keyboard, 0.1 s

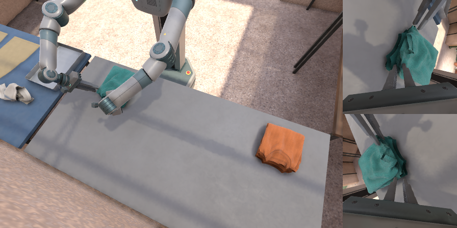R -533 922 596, 53 82 20, -77 57 -29, 21. L -362 921 510, -13 82 56, -18 -58 80, 19. Base. Camera 979, -5 91 40, 100 6 0

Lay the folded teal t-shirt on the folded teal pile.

R> a4 s2 j1 L> d1 s4 k1 z2
